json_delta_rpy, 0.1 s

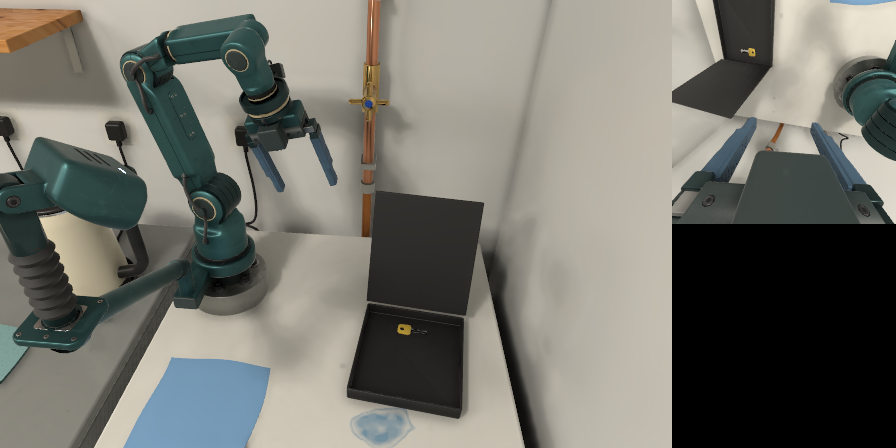R 157 -6 1102, 27 24 -93, -96 10 -25, 80. Camera 280 -692 1497, -9 82 -57, 99 10 0

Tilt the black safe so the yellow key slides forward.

{"arm": {"position": {"x": 0.0, "y": -0.1, "z": 0.0}, "grip": 0.95}}
